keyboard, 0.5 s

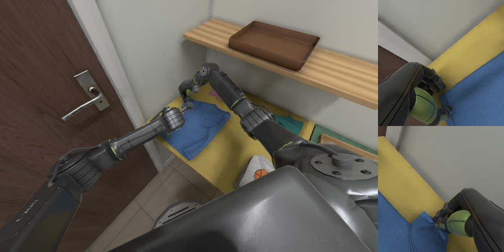R -16 549 569, 0 100 0, -91 0 41, 0, tips 15 46 125, 22 53 126, 2 49 126, -13 47 121, -28 49 109. L -119 562 369, 0 100 -1, 75 -1 -66, 33, tips 15 -22 124, 21 -71 125, 4 -71 125, -12 -71 122, -28 -74 109. Base. Head -23 54. Camera 588, 0 81 58, 100 0 0

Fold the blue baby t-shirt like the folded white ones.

L> f12
